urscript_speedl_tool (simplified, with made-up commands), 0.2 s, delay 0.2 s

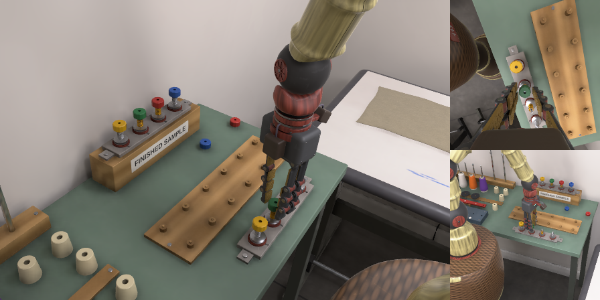R 138 557 584, 0 100 0, -67 0 75, 35. Camera 623, 4 60 80, 100 -7 0

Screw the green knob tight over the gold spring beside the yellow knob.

speedl(in_tool([0.002, 0.001, 0.002, 0.01, 0.00, -2.01]), a=5)
rq_move(213)
